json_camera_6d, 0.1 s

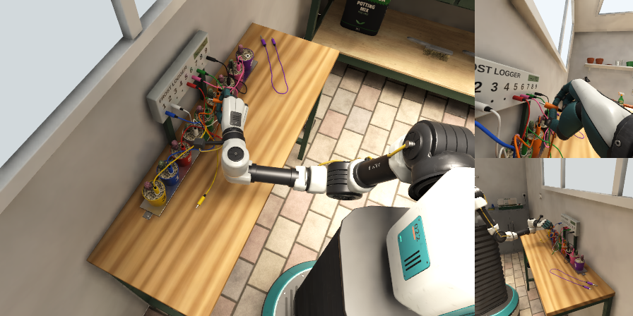R -52 -172 1105, -33 -42 84, 31 -89 -33, 0, tips 18 36 106, 18 57 108, 6 45 62, -10 43 55, -22 42 50. Base. Camera 1064, -1 -51 -86
{"arm": {"position": [-0.052, -0.172, 1.105], "rotation": [-0.892, -0.151, -0.426, 0.306, -0.894, -0.326], "gripper": 0.000, "thumb": [0.018, 0.036, 0.106], "index": [0.018, 0.057, 0.108], "middle": [0.006, 0.045, 0.062], "ring": [-0.010, 0.043, 0.055], "little": [-0.022, 0.042, 0.050]}, "base": [0.000, 0.000, 0.000]}

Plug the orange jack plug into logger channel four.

{"arm": {"position": [-0.099, -0.189, 1.118], "rotation": [-0.893, -0.145, -0.425, 0.299, -0.898, -0.322], "gripper": 0.000, "thumb": [0.020, 0.052, 0.096], "index": [0.022, 0.042, 0.098], "middle": [0.006, 0.045, 0.063], "ring": [-0.010, 0.044, 0.055], "little": [-0.022, 0.042, 0.050]}, "base": [0.000, 0.000, -0.001]}
